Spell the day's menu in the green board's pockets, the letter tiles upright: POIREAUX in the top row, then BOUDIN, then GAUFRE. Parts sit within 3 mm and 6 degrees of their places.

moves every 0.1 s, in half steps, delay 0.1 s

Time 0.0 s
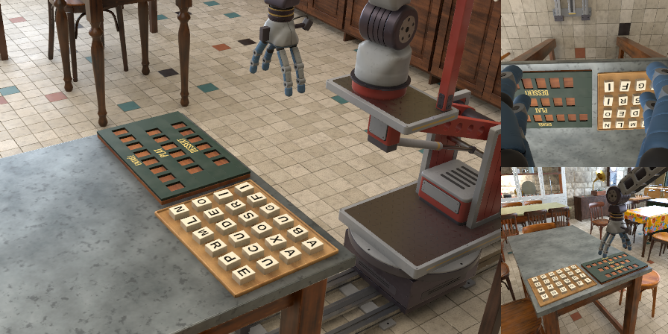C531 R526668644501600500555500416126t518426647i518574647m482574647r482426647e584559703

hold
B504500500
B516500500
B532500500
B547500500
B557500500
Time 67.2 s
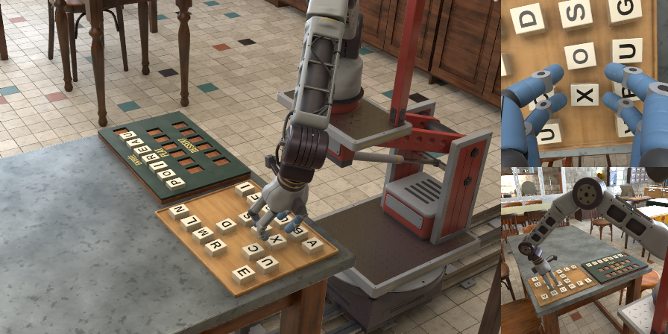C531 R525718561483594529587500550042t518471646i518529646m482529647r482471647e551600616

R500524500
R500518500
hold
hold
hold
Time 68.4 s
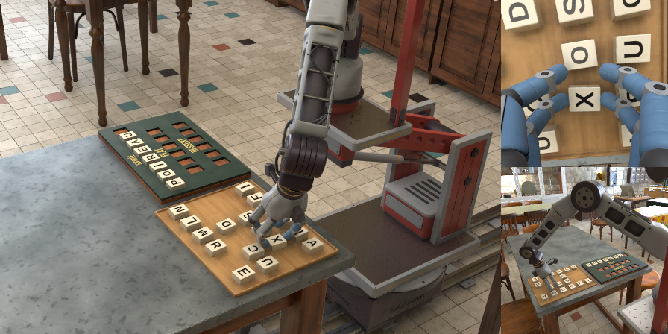C531 R525722561483594529587500550032t518475646i518524646m482526646r482474646e550602614

Rt500499501m500500501
R500488500r500501501
R500468500
R489454514
R469450535501500498500
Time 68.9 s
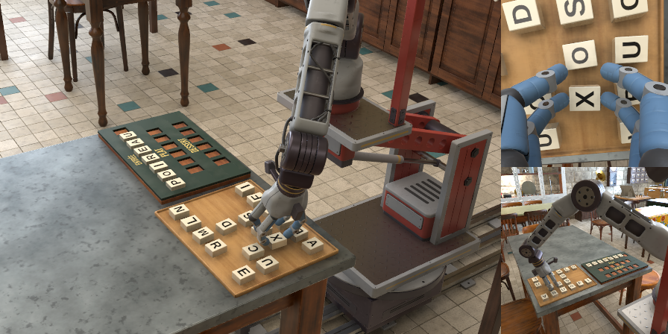C531 R525720561483594529587500550034t518475647i518525647m482526647r482474647e551601615

R445460560m500498499
R429478579501498498500r500502499
R423494589
R421498593499498497500
R419500592r500502499
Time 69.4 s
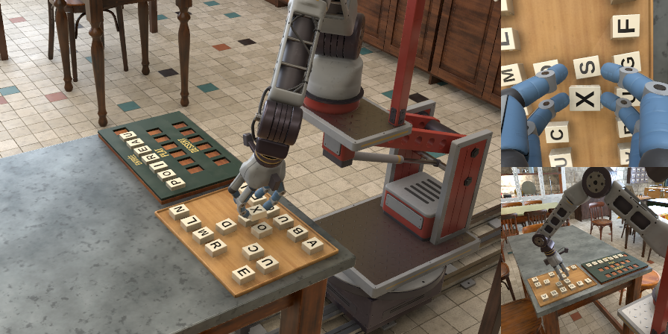C531 R512712576484594529586499551034t518475647i518525647m482526647r482474647e544590626

R419500592m500498499
R420500590m500497499
R419498592501498498500
R419500592
R419500592m500497500
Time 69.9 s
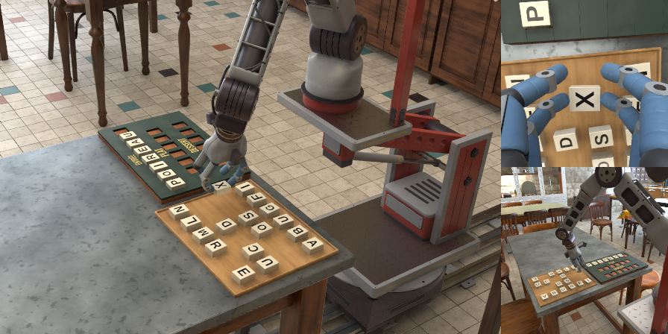C531 R491712599485595529586498551034t518475647i518525647m482526646r482474647e533583638

R419500592500500500500r500503500
R419500592500498500500
R419500592501498498500
R420498590r500503499
R419500592
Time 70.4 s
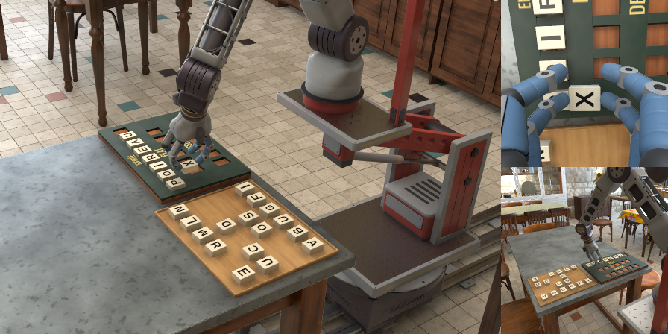C531 R471712622486595528585497553034t518475647i518525647m482526647r482474647e521580650

R419500592500498500500
R419500592r500503499
R420500590501498498500
R421500593
R419498592m500496499
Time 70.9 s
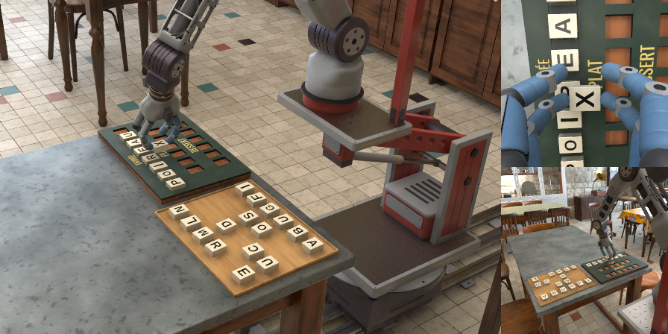C531 R451712645487595528584496553034t518475647i518525647m482526647r482475647e510580663

R421500593500500500500
R420500590500498500500
R424504588501498498500r500504499
R433510577
R448520560503500502500
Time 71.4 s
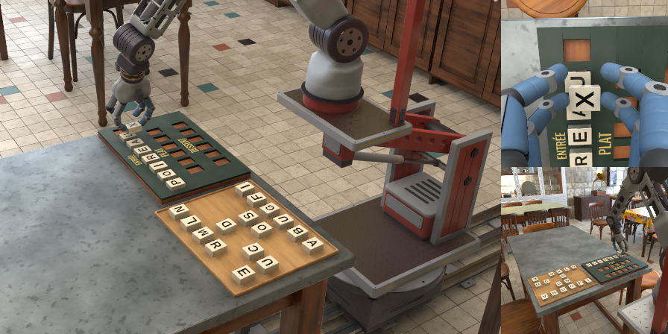C531 R431712668488595528584495554034t518475647i518525647m482526647r482474647e500584675

R468526537
R485526517
R494514506
hold
hold
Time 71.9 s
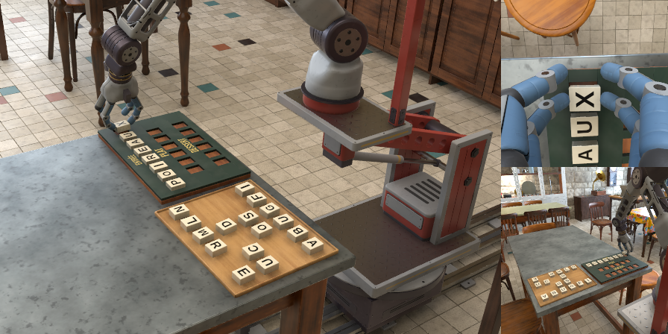C531 R423717677488595529584494554034t518475647i518525647m482526647r482475646e493589679

hold
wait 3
Rr500504500
Rm500496499
hold
hold
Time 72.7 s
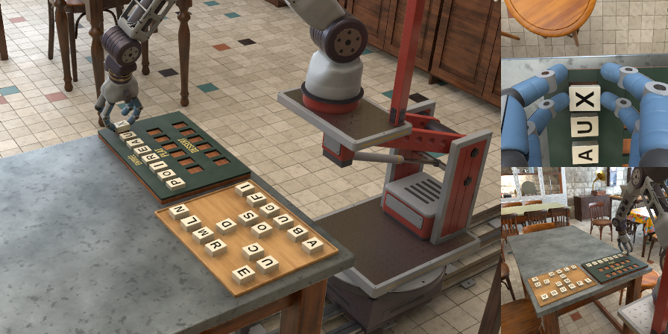C531 R423717677487595529584495554034t518475647i518525647m482525647r482474647e493589678

R500490500
R500482500r500504499
R500476500501502503500
R500478500
R500484500m500495498r500505498
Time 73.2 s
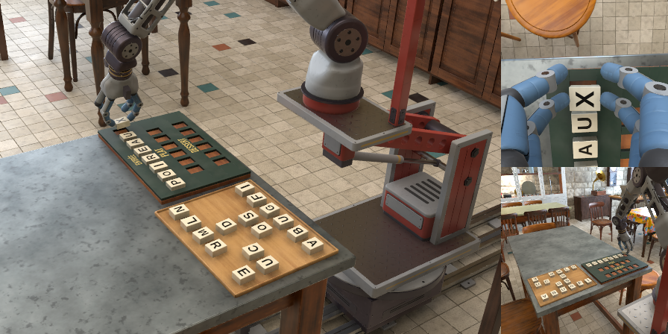C531 R423714677487595530584495554034t518475647i518525647m482525647r482475647e495587679

hold
hold
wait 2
R497520501504496498500m500495499
R496538500505494499500
R496538500
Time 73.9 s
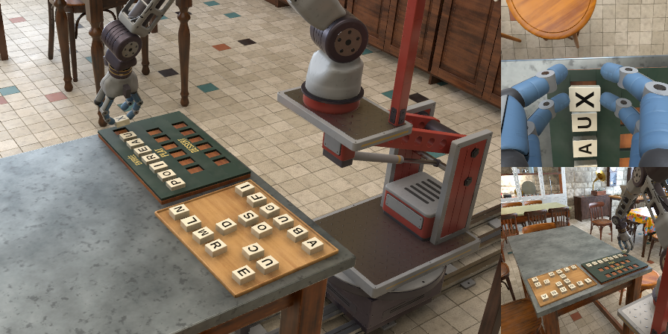C531 R423715677487594531583494555034t518475647i518525647m482525646r482475646e495587679

R497518501502498501500m500495500
R500510500504500509500
R507510497508500519500
R507508497504500516500m500495499
hold
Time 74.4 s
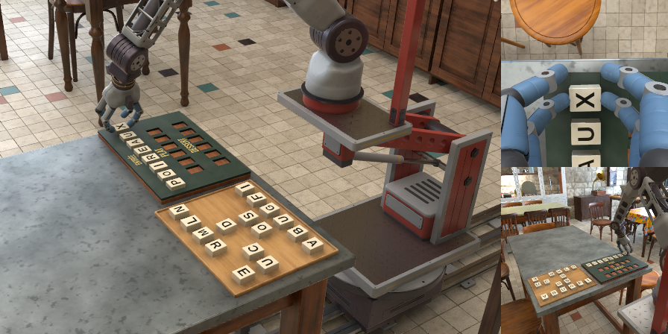C531 R423719677479592535583498556034t518475647i518525647m482525647r482475646e493590676

Rm500495499r500504500
hold
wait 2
Rt500497500i500503500m500498499r500501499
Rt500496500i500504500m500500499r500499499
hold
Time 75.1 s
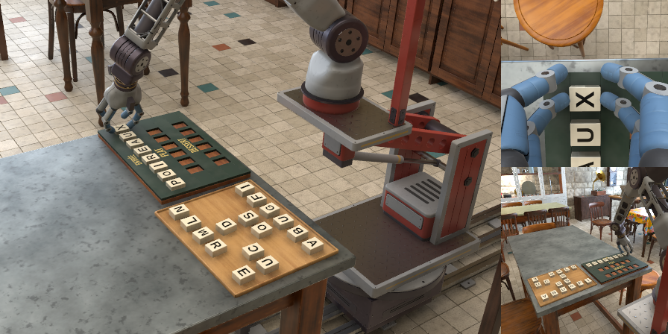C531 R423720677478591534583499556035t518475647i518526647m482526647r482475647e494589676

Rm500501499r500499500
Rr500499500
Rm500501500r500498500
Rm500502501
hold
hold
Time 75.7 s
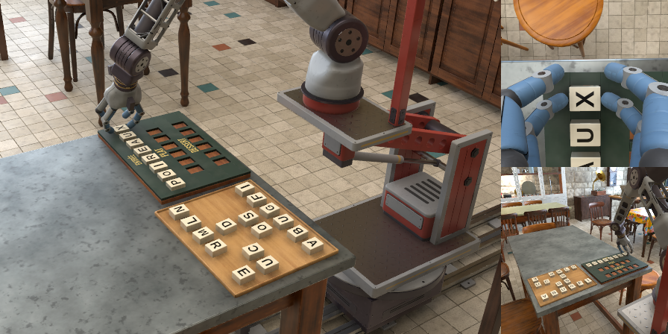C531 R423720677478591534583499556042t518471647i518529647m482528647r482471646e494589676

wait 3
R501482498
R506466494
R527458474500498500500
R552466452
R573476432498498499500
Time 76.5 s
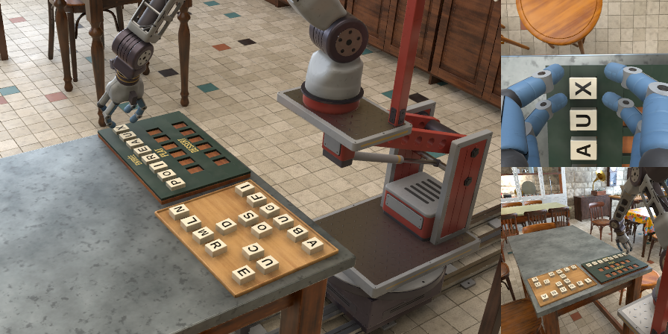C531 R426714674478591534583499556042t518471647i518529647m482529647r482471646e497586676

R584490422
R587498417499498497500
R588500415499498497500
R590498416
R590498416497498498500
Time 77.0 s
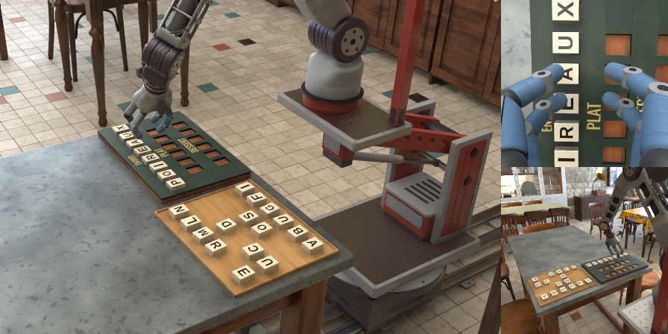C531 R447711654478592533582499558042t518471647i518529647m482529647r482471646e509579666

R590500416
R587500417497498498500
R590500416
R589498418499498497500
R590498416499498497500
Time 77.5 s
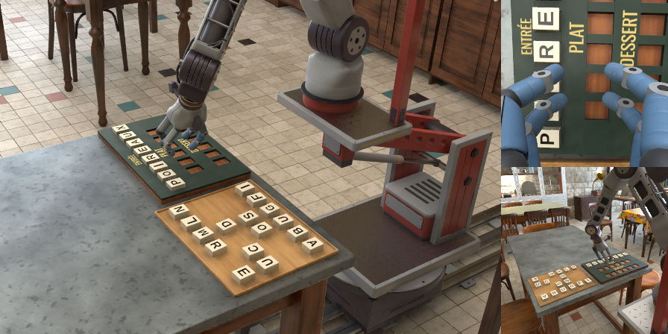C531 R470711633478592531581499559042t518471647i518529647m482529647r482471646e522577655

R587498417497498498500
R588500415497498498500
R587500417
R589500418499498497500
R589498418497498498500
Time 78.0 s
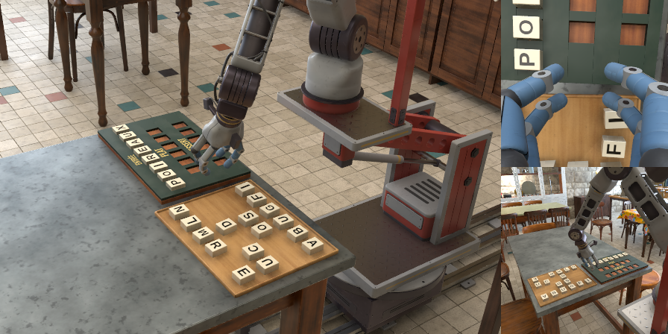C531 R492711612478593530580499560042t518471647i518529647m482529647r482471646e534577645

R590498416
R588498415497498498500
R588498415
R587498417499498497500
R589500418
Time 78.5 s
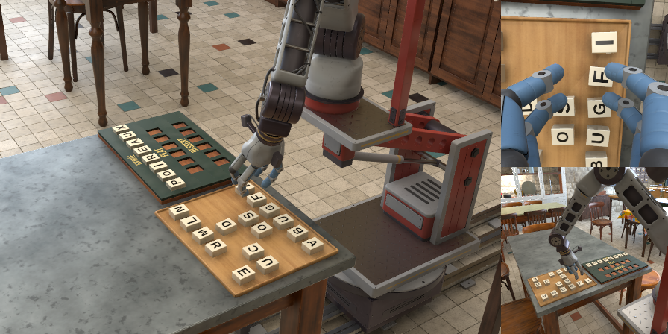C531 R515710591479594528579500561042t518471647i518529647m482529647r482471646e546580635

R588502420497498498500
R580506424497498498500
R569512436
R546522455
R527526474498498499500
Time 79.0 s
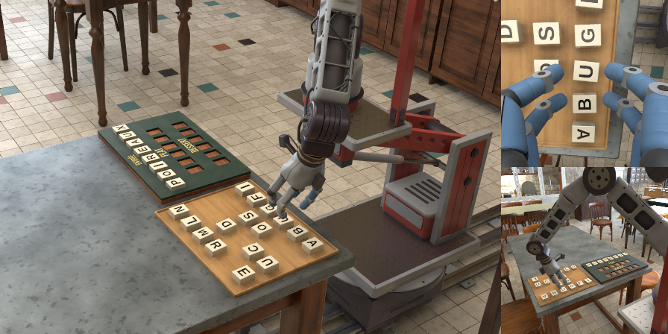C531 R535712573479594527578499563042t518471647i518529647m482529647r482471646e557587625

R511520490
hold
hold
R498500499
hold
R498504499
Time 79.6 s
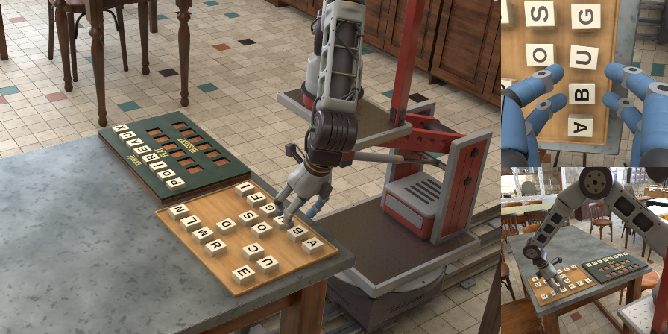C531 R537715571479594526577500563042t518471647i518529647m482529647r482471646e559590622

R498512499500502500500
R498520496
R499522495
R499524495
R499526497
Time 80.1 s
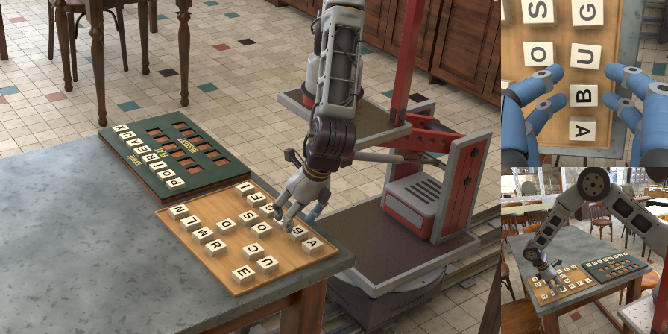C531 R537718570480594526578499563042t518471647i518529647m482529647r482471646e558592620

R500522500
hold
R500502500
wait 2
Rt500504500i500496500m500497500r500503500
Rt500503499i500496499m500496499
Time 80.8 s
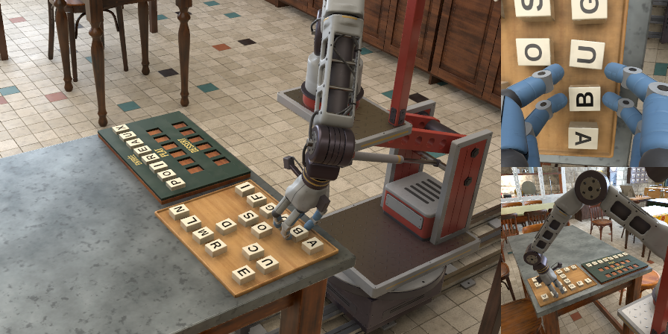C531 R537722570479594526578500563042t518471647i518529647m482529647r482471646e558595619

Rt500507498i500490498m500490498r500509498
Rt500501500i500499500m500499500r500501500
Rt500502500i500497500m500496500r500504500
Rt500498501i500503501m500500501r500501500
R500488500r500501500
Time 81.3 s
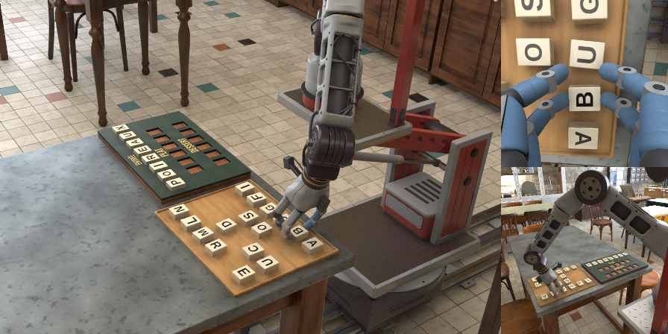C531 R537722570480594526578500563031t518476646i518523646m482526647r482474646e558595619

R500468500
R488454512500502500500m500499499
R466452533m500498499r500502500
R444462558501504498500
R432478571
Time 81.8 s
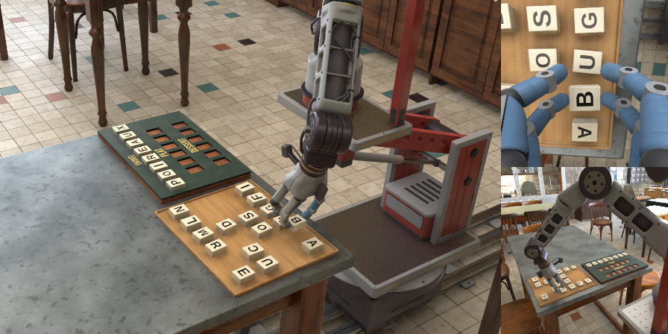C531 R534715572480594526579500562034t518475647i518525646m482526647r482474647e557589623

R423494578501504498500r500502500
R422500579501504498500m500498499
R422500579501504498500
R424500580501502498500
R424500580499502497500r500503500
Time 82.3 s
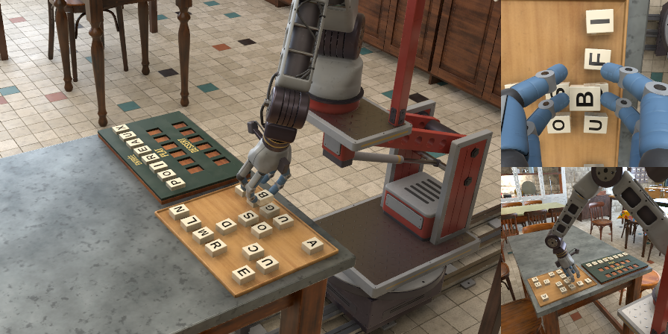C531 R515712591483595527580498559034t518475647i518525646m482526646r482474647e546581634

R422500579499504497500m500498500
R422498579501504498500
R422500579m500497500r500503499
R424500580501502498500
R422502579501504498500
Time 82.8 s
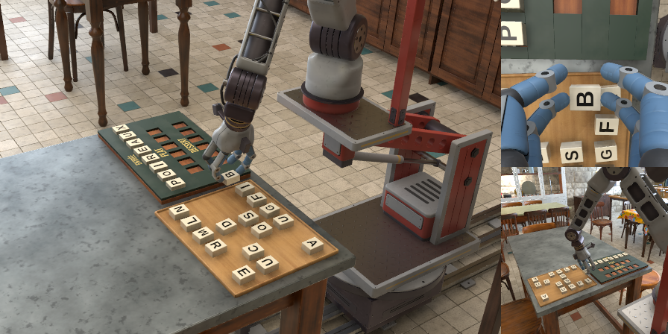C531 R496712611485595527582496557034t518475647i518525646m482526647r482474647e535577644

R426504577501504498500
R430510570501502498500
R444516558501502498500r500503499
R464526537m500496499
R484524516500502500500
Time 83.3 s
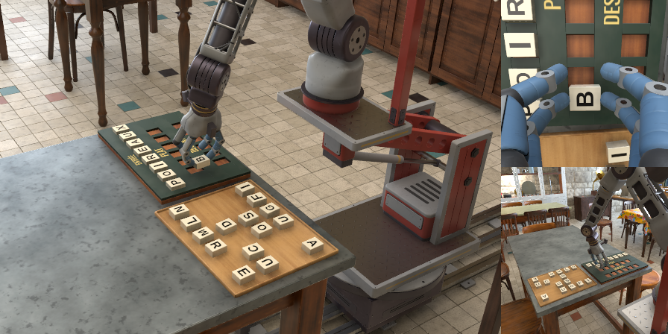C531 R478714629488595528583494555034t518475647i518525646m482526647r482475647e523577653

R494514506r500503499
hold
hold
hold
Rr500503499
Rm500496499
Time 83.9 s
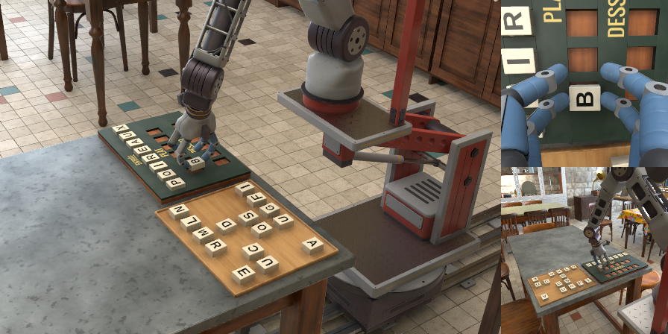C531 R476717632489595528584494554034t518475647i518525646m482526647r482475647e521579653

R500502500
R500506500498498499500
R497510501m500496499
R496510502500500500500
R500510500504500509500
R505510499506500517500r500504499
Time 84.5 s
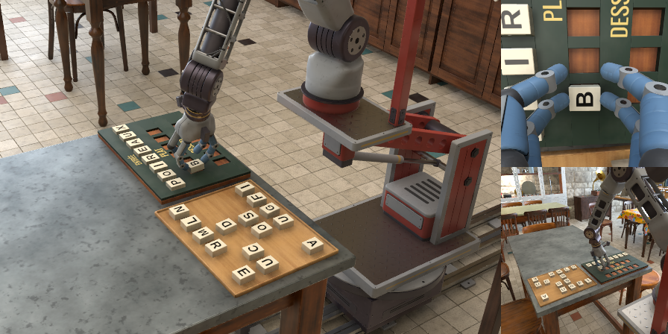C531 R476719632489595528583494555034t518475647i518525646m482525647r482474646e520580652

R507508497504500516500
R503504499502500508500
hold
hold
Rt500498500i500502500m500498499r500502499
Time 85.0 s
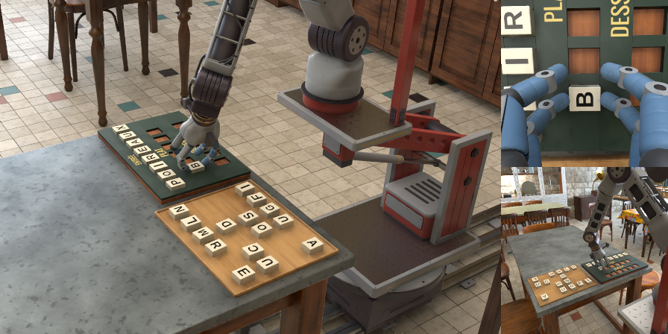C531 R476720632480593530583500555034t518475647i518525646m482525646r482475646e522580650

Rt500496500i500504500m500500499r500499499
Rm500501499
Rm500501500r500499500
Rm500501500r500499500
Rm500502501r500498501
R500496500
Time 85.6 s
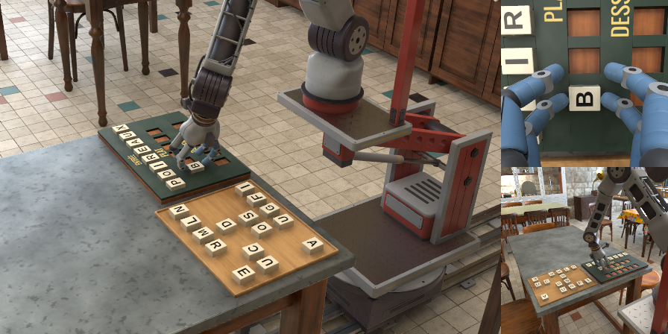C531 R476720632480593530583500555042t518471647i518529646m482527646r482473646e522580650

R501482498m500502501
R504468493
R521462468
R539466442500498500500
R552478421
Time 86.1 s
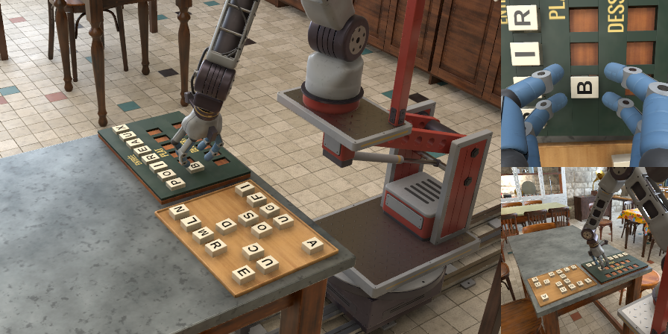C531 R479714628480593530583500555042t518471647i518529646m482528647r482471647e525578651

R557490417498496499500
R558500416
R558500416
R556502415498498499500
R558500416498496499500
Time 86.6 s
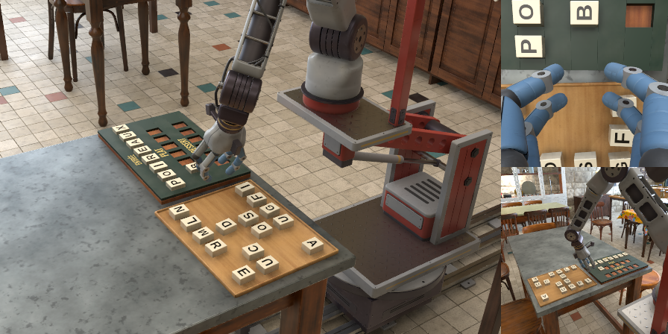C531 R493712607479593529582500557042t518471647i518529646m482528647r482471647e534579642

R558500416
R558500416
R556500415499498497500
R558502416499496497500
R554508418498496499500
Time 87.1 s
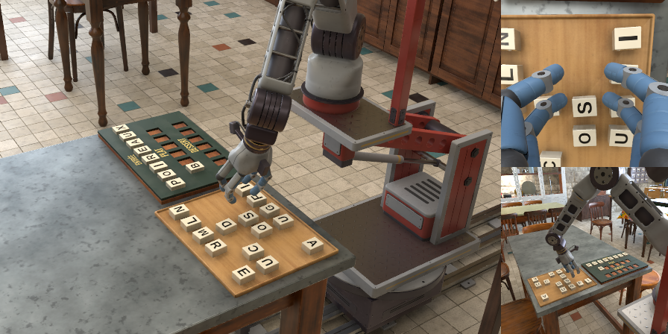C531 R508712585480594528581500559042t518471647i518529646m482529647r482471647e542585632

R550514425
R535522446498498499500
R520528470
R508520491
R502508497
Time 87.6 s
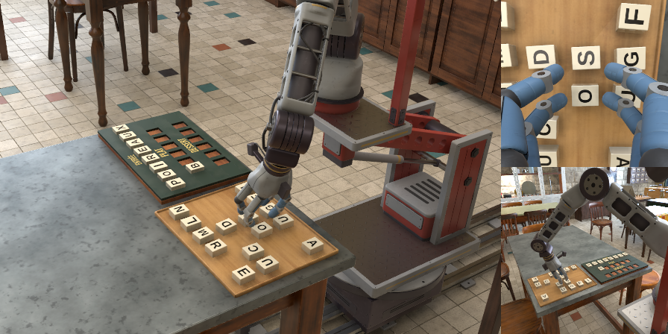C531 R517717572479594527580500561042t518471647i518529646m482529647r482471647e547593622

R500500500
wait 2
R500510500
R500518500
R500526500
R500524500
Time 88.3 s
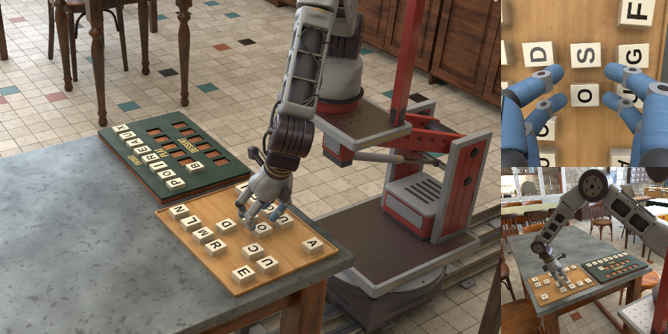C531 R517719572480594527579500561042t518471647i518529646m482529647r482471647e547594621

R500518500
hold
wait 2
Rt500503500i500497500m500497500r500503500
Ri500496499m500495499r500504499
Rt500507499i500490498m500490498r500510498
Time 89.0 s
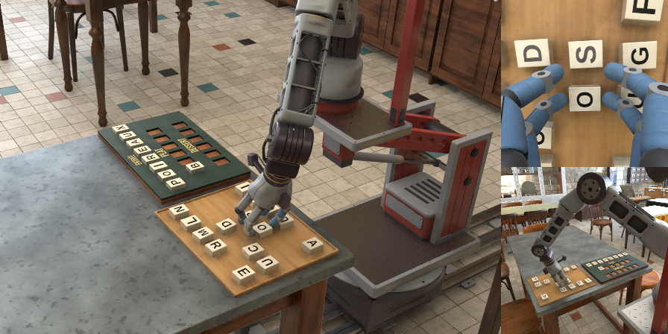C531 R517722572480594527579500561041t518472647i518529646m482528647r482472647e547596620

Rt500511497i500484496m500484495r500516496
Rt500510497i500485496m500484495r500517495
Rt500496501i500506502m500501500r500500501
R500488500m500501501
R500468500i500511503
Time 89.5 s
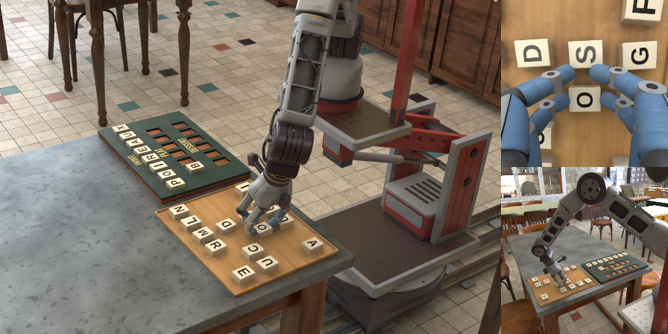C531 R517722572479594527579500561016t518482644i518514643m482525646r482475646e547596620

R490452513
R473448537
R456460565501502498500
R447478580499504497500m500498499r500501499
R441494586
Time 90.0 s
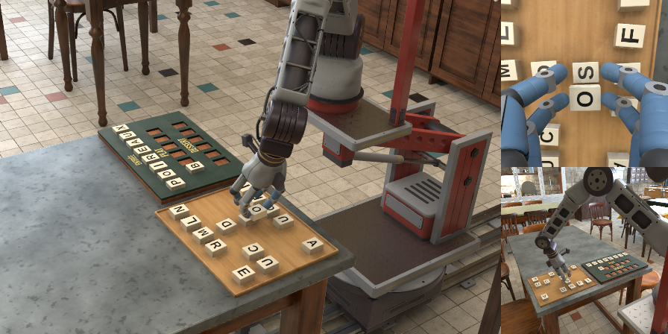C531 R512712578480594527580500560034t518475646i518525646m482527647r482474647e545588627

R439498590501502498500
R439500590502502497500r500502499
R440500588
R440500588499502497500m500498500r500502500
R440500588501502498500r500502500
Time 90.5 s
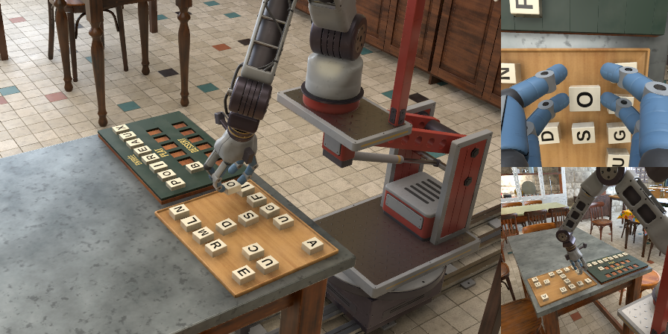C531 R497712600483595527581497558034t518475646i518525646m482526647r482474646e536581639

R439498590501504498500
R440500588501504498500
R440500588m500497499
R440500588501502498500r500503500
R441504586499502497500
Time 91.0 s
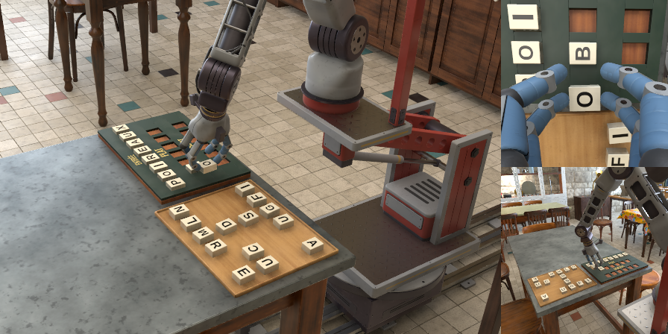C531 R482712623486595528582496557034t518475646i518525646m482526647r482474647e527577650

R444510581499502497500
R456518565501502498500
R473524542501502498500
R486524520
R495514509r500504499
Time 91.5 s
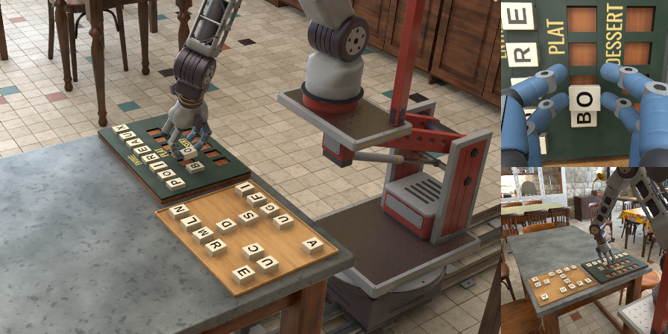C531 R471715640489595527583494555034t518475646i518525646m482525647r482474647e518577658

hold
hold
Rm500497500
hold
hold
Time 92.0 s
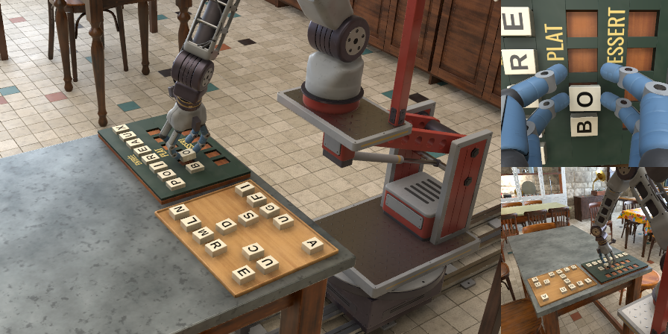C531 R470717641489595528583494555034t518475646i518525646m482526647r482475647e517578658

Rm500496499
R500502500502502501500
R499506497r500504498
R499510497502500501500
R498510499502500501500
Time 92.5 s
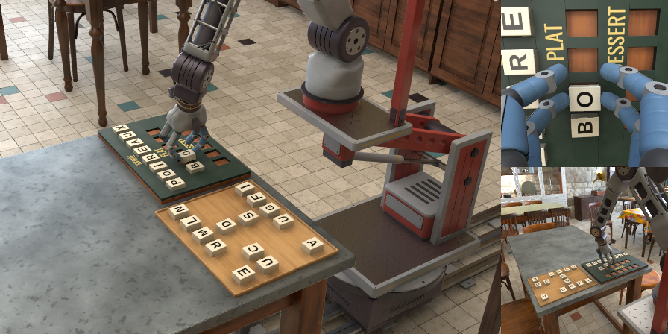C531 R470717641488595528584494554034t518475646i518525646m482526647r482475646e517578658

R500510500503500507500
R503512499507500516500
R507510497506500517500r500504500
hold
Rm500496499
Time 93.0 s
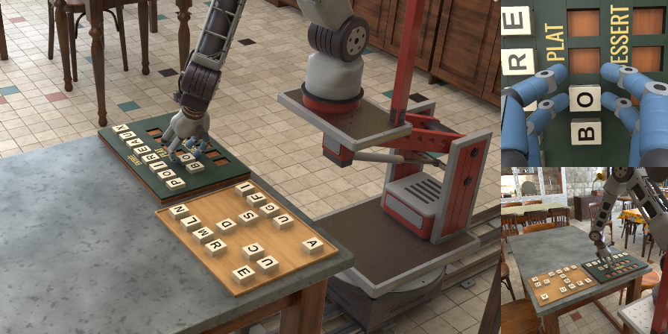C531 R470720641480593532584500554034t518475646i518525646m482526647r482475646e517580654

Rm500496499
hold
Rt500498500i500503500m500498499r500502499
Rt500496500i500504500m500500499r500499499
Rm500501499
Rr500498500
Rm500501500
